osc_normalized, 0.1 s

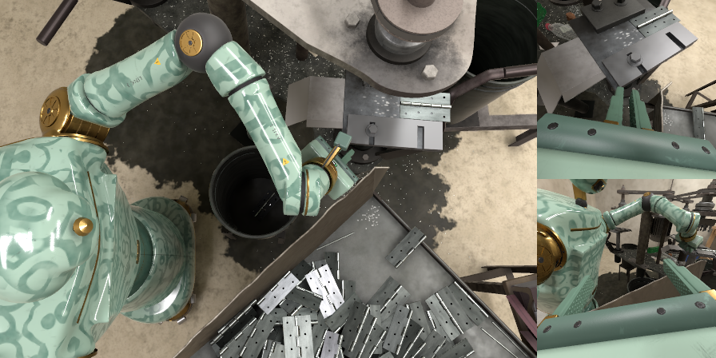R 348 -274 1036, -10 99 -6, 95 11 29, 110. L 661 182 950, 51 53 -68, 63 -77 -13, 11. Camera 505 -49 1743, -1 22 -98, 100 -3 -1

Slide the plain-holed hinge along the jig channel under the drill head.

[0.000, -0.001, 0.000, 0.000, 0.000, -0.001, -1.00, 0.108, 0.018, 0.023, 0.024, -0.031, 0.030, 0.85]
